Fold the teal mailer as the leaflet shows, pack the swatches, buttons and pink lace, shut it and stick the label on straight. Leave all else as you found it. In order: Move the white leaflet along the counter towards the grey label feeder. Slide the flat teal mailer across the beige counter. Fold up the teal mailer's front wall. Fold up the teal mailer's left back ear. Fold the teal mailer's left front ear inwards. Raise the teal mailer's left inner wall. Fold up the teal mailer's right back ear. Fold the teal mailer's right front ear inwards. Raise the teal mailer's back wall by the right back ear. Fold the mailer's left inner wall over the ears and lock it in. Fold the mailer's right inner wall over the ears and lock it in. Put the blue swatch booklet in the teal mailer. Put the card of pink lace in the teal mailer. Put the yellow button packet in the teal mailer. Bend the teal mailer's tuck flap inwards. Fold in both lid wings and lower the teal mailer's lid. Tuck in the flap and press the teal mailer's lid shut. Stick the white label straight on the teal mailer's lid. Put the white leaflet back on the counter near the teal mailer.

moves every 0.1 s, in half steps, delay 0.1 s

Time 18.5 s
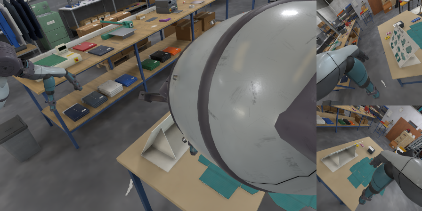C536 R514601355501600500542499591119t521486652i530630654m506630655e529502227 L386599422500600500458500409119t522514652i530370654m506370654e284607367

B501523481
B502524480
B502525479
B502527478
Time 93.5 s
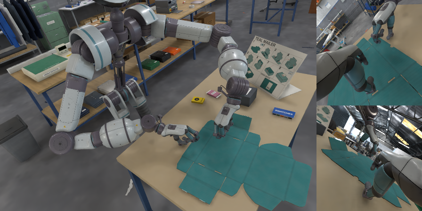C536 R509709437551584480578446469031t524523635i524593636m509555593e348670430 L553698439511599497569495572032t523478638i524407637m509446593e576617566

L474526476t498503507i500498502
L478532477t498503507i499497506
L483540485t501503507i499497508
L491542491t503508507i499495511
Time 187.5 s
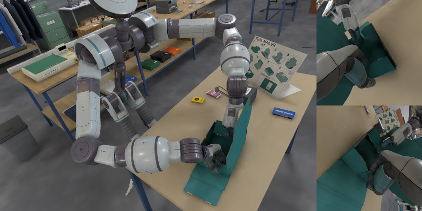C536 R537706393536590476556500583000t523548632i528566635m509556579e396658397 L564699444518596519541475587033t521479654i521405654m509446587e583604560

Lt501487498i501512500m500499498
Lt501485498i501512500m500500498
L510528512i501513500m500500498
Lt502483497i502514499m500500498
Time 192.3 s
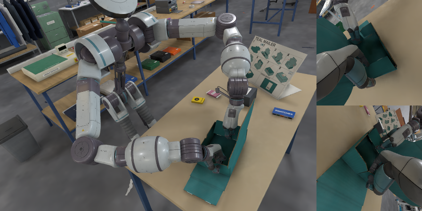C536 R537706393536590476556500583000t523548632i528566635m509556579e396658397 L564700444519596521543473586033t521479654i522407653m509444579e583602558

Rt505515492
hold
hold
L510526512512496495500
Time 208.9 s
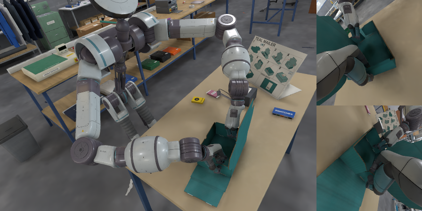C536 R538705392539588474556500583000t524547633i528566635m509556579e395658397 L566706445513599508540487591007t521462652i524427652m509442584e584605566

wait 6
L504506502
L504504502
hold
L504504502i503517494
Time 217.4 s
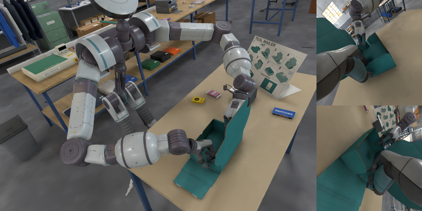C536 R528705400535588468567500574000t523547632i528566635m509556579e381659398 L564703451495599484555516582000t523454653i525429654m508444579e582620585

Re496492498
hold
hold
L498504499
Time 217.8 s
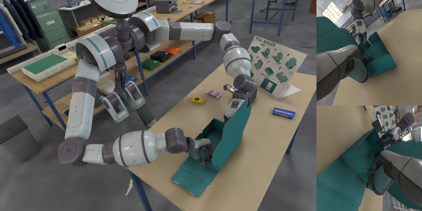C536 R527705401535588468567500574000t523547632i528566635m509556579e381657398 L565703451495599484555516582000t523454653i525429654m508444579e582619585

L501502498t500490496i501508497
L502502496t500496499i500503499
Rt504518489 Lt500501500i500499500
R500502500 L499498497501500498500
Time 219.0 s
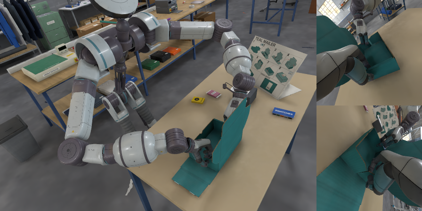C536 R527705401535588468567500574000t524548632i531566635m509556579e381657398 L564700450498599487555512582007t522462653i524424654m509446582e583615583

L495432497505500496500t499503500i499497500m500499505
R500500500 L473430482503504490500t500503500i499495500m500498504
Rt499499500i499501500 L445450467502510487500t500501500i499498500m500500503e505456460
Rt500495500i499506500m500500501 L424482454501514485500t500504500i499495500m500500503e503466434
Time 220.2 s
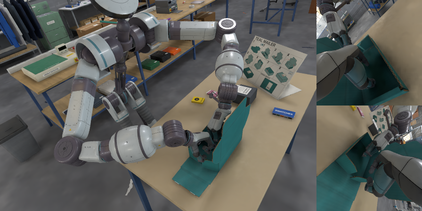C536 R523691399531591472567500574006t524539633i527576635m509554590e380651394 L546707438513599489566500575039t521482653i521400654m509446593e583611563

R432482458528500524500t500497501i500502500 L500542500i500499500e496522494
R435514455527500523500t500495501i499505500m500500501 L501538503
R442550450524500524500t500498500i500502500 Li501497501
R452574448519500519500t500495500i499505500 L504538502i501497501
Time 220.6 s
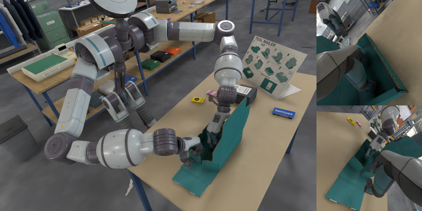C536 R507688392516598491568495574013t524534634i526581635m509554592e375645392 L545710438514598488566500575047t520489653i520398654m509446593e582614562

R459580452514498516500t500492501i499507500 Lt502499501
R467566463510498512500t500492500i499508500 Li501496501
R478546473506500510500t500496500 Li502495501
R490526484 Lt503499501
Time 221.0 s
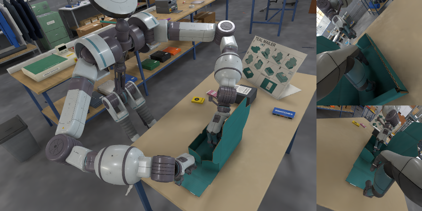C536 R496704383504600504567494574026t524525634i525589635m509554593e375649394 L545710438513598487566501575047t520489653i521399655m509446593e582614562

R502510492501500503500 Li502494501
Lt503499501
R504502497 Li502493500
R504506497
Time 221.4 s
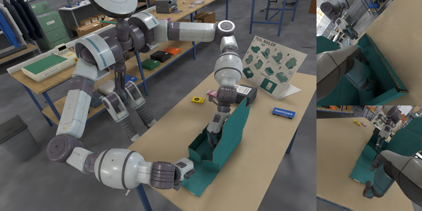C536 R495706382503600504568495574027t524525634i525591635m509554593e375649394 L545710438513598487566501575046t521488653i521398655m509446593e582613562

R504518493500498500500
R504532488500496500500 Li501493500
R505538491 Li501492500
R505538496502498501500e508506502 Lt503500500
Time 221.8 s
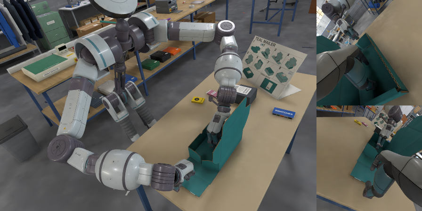C536 R495709382503600504566495575027t524525634i525591635m509554593e376650394 L545710438514598488566500575046t521488654i522398655m509446593e582613562

R504536497
R505532496 Li501492500
R505522496 Lt503500500
Li501491500
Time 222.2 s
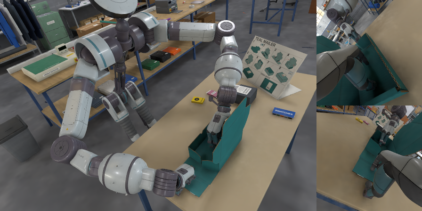C536 R495716382502600505566494575027t524525634i525590635m509554593e377652395 L545710438514598488566500575046t521488653i522397654m509446593e582613562

hold
Lt503501500
R504510497t500500499
R508510502
R513508509 Lt503501501
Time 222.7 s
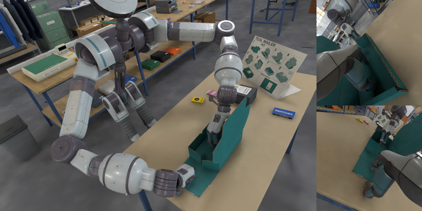C536 R495716382503600505566495575026t524526633i525590635m509554593e377652395 L545710438514598487566500575046t521488653i521397654m509446593e582614562

R518506514 Li501491500
R518504514t500500501i499503502 Li501490500
R514498512
R514492512i499503501
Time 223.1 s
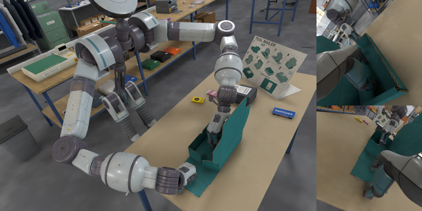C536 R497716384502600505566495575029t524523634i525591636m509554593e378653395 L545710438514598488566500575047t521488653i522397654m509446593e582613562

R515486510t500504498i500500499
R515480510500500500500 Li501488500
R517474515t500507496
R521470520t500508495
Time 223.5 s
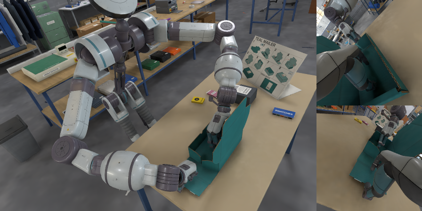C536 R498713385502600504566495575031t524521636i525591635m509554593e378652395 L545710438514598488566500575047t521489653i522397654m509446593e582613562

R528466528 Li500488500
R535466536t500510494
R543472547
R548484552t500509496e529502497 Li501488500
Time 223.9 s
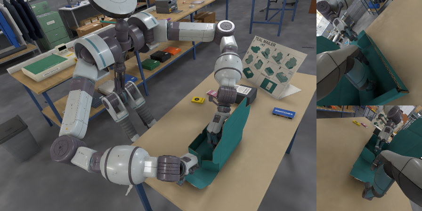C536 R501703387502600503567496575030t525523633i525591635m509554593e380650394 L545710438514598488566500575048t521489653i521396655m509446593e582614562

R545500548t500506499
R535508533t500502501 Lt504501500
R503512495t500500503 Lt502499500i501499500
R470518458t500497504 Lt501495500i501505500m500500498
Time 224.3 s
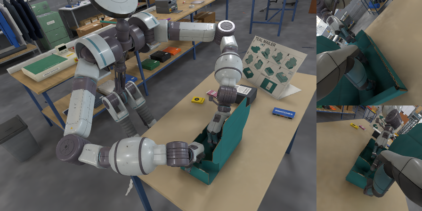C536 R509700398502600504566496575020t524532628i525591635m509554593e385650393 L545710438514598488566500575047t521486653i521393655m509446593e582613562

R458528442t500495504 Lt501490500i501510500m500501496
R459538445t500494505 Lt501491500
R466534453t500494505 Lt502492500i502507500m500500496
R473520461t500495504 Lt502494500i502504500m500500496
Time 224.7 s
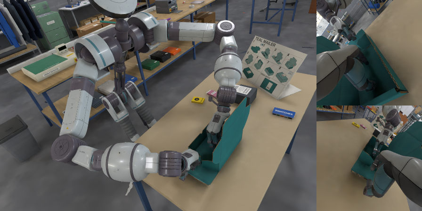C536 R500704387503600504566495575024t524528632i525591635m509554593e378650394 L545710438514598487566500575046t520488653i520397655m509447589e582614562

R484504474t500498501 Lt502496500i501503500m500500496
Lt502498500m500500497
Lt502499501i501502501m500499499
Rt500501499 Lt502500501m500499502
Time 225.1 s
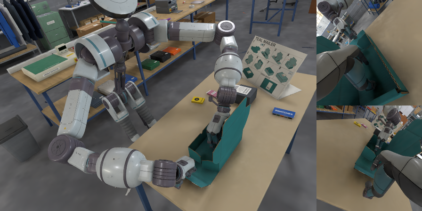C536 R496704383503600505566495575027t524525634i525591635m509554593e377649394 L545710438514598487566500575045t520486652i520397654m509446585e582614562

Li501501501m500500503
Lm500500504
Lt502501500i501500500
R504504500 Lm500500502
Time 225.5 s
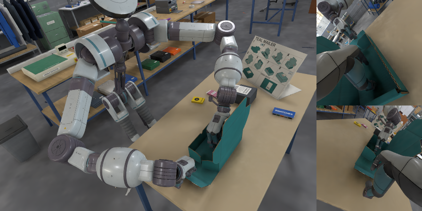C536 R496704383503600504566495575027t524526633i525591635m509554593e377649394 L545710438513598487567500575045t520486653i520397655m509446587e582614562

Lm500500502
hold
hold
R501506494504500493500 Lm500500501
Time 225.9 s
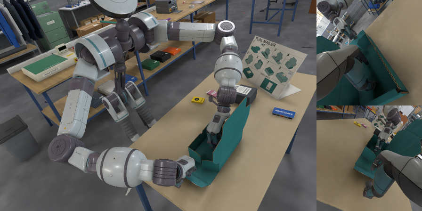C536 R497704384503600504566495575027t524526633i525591635m509554593e377649394 L545710438513598487566500575045t520486652i520397654m509446590e582614562

R497506492508498484500e477504506
R494508490512498477500
R494508490513498471500
R495512493516498470500
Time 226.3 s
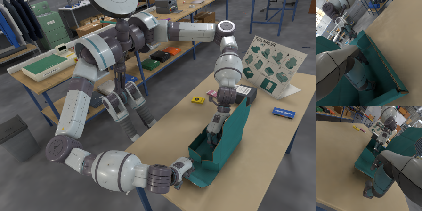C536 R496704383516598511563481575027t524526633i525591635m509554593e373650395 L545710438513598487566500575045t520486652i521397654m509446591e582614562

R499514493515498472500i500499500
R512520506513498480500t500502500i500498500m500500499
R521526520514498487500t500501500i500499500m499500500
R523520521511500492500m499500500
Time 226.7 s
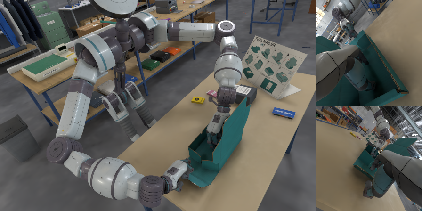C536 R497707384534592521557463573025t524527633i525590635m509554593e369656399 L545710438513598487566500575045t520487652i520397654m509446591e582614562

R517510511506500496500t501504499i501496499m500500499
R510500503t500501500i500499500m501500500
R506500501501500498500t500504500i500496500
R507498499i500496501m500500501
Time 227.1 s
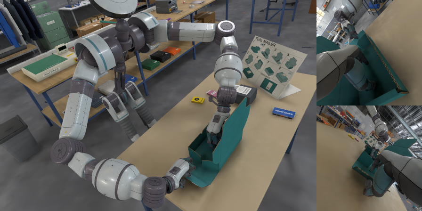C536 R500707387537590524555458572021t524529633i525588635m509554592e370660401 L545710438513598487566500575045t520487652i520397654m509446591e582614562

R506498501499500502500t500503500
R507498499498500504500t500503500i501495500e499488493
R507500499498500504500i501495500
R506498501498500504500t500503500i501495500
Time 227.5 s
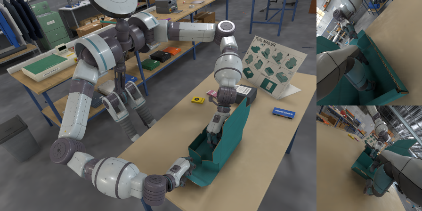C536 R500706388536590523556459572015t524532633i526582635m508554593e370659400 L545710438513598487566500575045t520487652i520397654m509446591e582614562

R506498501495500504500t500503500i500495500
R507498499495502506500t500500499i500498499m500500499
R507498499495502506500t500503499i500496498m500500496
R508498502492502507500t500507497i501494496
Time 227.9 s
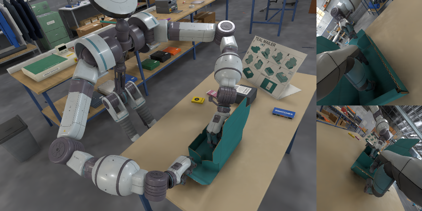C536 R501705389533592520558464573011t524534633i526577635m508554592e370657399 L545710438513598487566500575045t520487652i520397654m509446591e582614562

R508500502491502509500t501508497i501493497m500500496
R508500502491500509500t501507497i501494497m500500496
R508500502491500509500t500503499i500498499m500500496
R510500503491502509500t500502500i500499500m500500496
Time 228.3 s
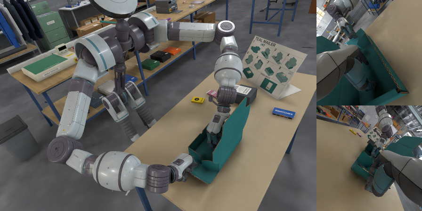C536 R502704389527596512561474575000t525543630i528569631m508554586e371654397 L545710438513598487566500575045t520487652i520397654m509446591e582614562

R511498505493502505500t500502500i500499500m500500496
R510498503496500503500t501509498i501492499m500500496
R505502498499500502500t501510497i501491498m500500496
Rt501509498i501492499m500501497
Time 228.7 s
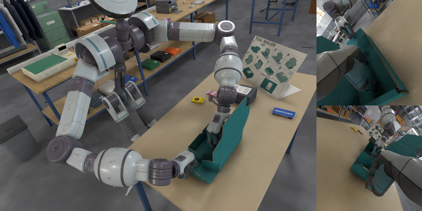C536 R503703390524597508562478575000t525546630i528566632m509554581e372653397 L545710438513598487566500575045t520487652i520397654m509446591e582614562

Rt501510497i502491497
Rm500501499
Rt501511495i501490495
Rt501511495i501489495
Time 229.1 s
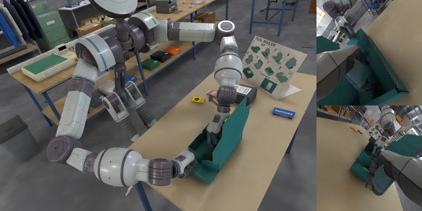C536 R503703390524597508562478575000t525547632i529566633m509556579e371653397 L545710438513598487566500575045t520486652i520397654m509446591e582614562

Ri502489494
hold
hold
Rt500513494i494488492
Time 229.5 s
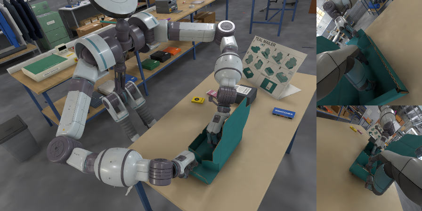C536 R503703390525597509562477575000t526546633i537566635m509556579e372653397 L545710438513598487566500575045t520486652i520396654m509446591e582614562

hold
hold
R505504496t503512494i502487493
hold
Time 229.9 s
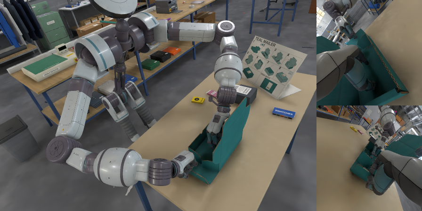C536 R503703390525597509562478575000t524547633i528566635m509556579e371653397 L545710438514598487566500575045t520486652i520396654m509446591e582614562

hold
R504504497499500502500
R510498503494502508500
R515490510486502515500
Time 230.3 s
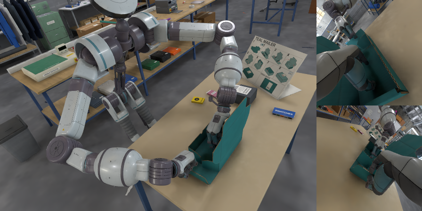C536 R503703390524597508562479575000t525547633i529565635m509556579e371653397 L545710438513598487566500575045t520486652i520397654m509446591e582614562

R522482518478502520500
R525478522475504523500
R527478525472504524500
R529478526471504526500
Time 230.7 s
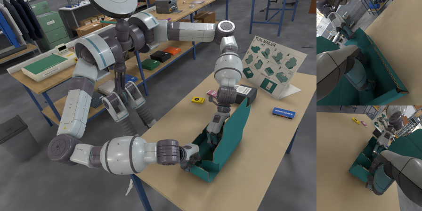C536 R506698394509599490566501575000t525547633i529565635m509556579e377648393 L545710438513598487566500575045t520487652i520397654m509446591e582614562

R528478528474504525500
R530478529475504523500e568478486
R534474531476504521500
R536466534478502520500
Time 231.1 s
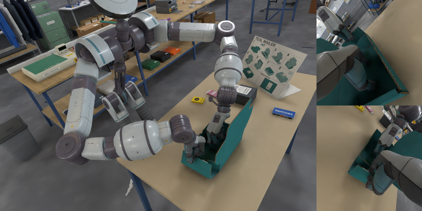C536 R510694399490595470566528569000t525546634i529564636m509556579e389644390 L545710437513598487567501575046t520487652i520397654m509446591e582614562

R539468538483502516500t503516492i502486491
R540472541486502513500
R537488537489502512500t501514493i501491494 Lm500500501
R536496534491502509500t501512495i501493496m500500499
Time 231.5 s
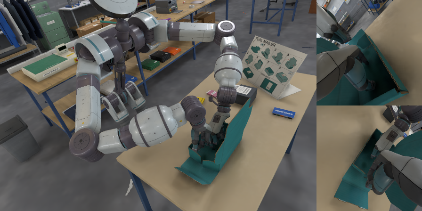C536 R517687407479589459563544563000t525548633i528562634m509556579e405641389 L545710438513598487566500575045t519486652i520396654m509446591e582614562

R532500530495500506500t501511495
R525502522498500504500m501500500
R512502506t501507496i501496497m500500502
R500502491503500499500t501504498i500500499m500498509
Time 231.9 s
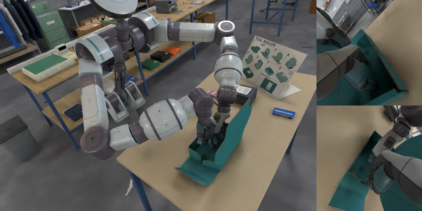C536 R523686413476586455562549561000t524549633i528563634m509556578e416642391 L545710438513598487566500575045t519486652i520396654m509446592e582614562

R493502483504498497500t500497500i499507501m499500510 L504538505
R489504481505498496500t500498500i499505501m500500511
R491502482506500496500t500495501i499506501m500500506
R491500482505500498500t500498500i500503500m500500504
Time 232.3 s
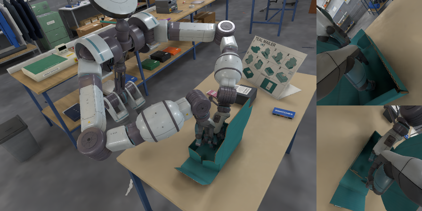C536 R520686410479588458563545563000t524547633i527570636m509554591e411642390 L545710438514598487566500575045t519486652i520396654m509446592e582614562

R492494485506498496500t500495500i499505500
R496486487511498492500t500498500i500502500m500500501
R495468484516498486500t500496500i499504500
R491458482521496481500t500498500i500502500e451488491
